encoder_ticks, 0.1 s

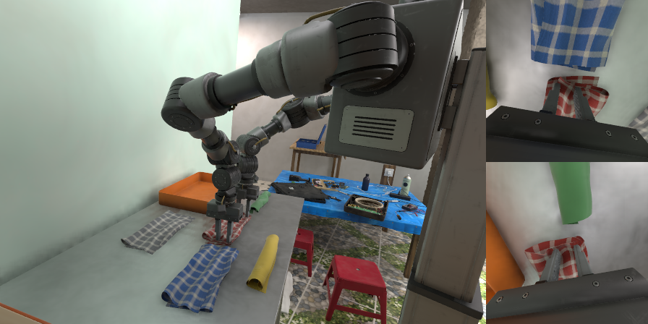R joints 75 3 -122 64 -54 0 43, 536 -99 16, -1 -1 -100, -93 -38 1, 27. L joints 75 9 -123 86 -54 -12 100, 454 103 16, -1 -1 -100, 93 37 -1, 27. Torso joints 845. Base. Camera -73 700 452, 61 -77 -21, -77 -63 8
2904,2084,654,2779,1428,2052,2541,27,2906,2151,650,3032,1439,1916,3181,27,845,0,0,2048

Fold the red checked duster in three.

2900,2089,655,2788,1428,2050,2543,34,2900,2149,650,3037,1439,1906,3188,35,844,0,0,2048
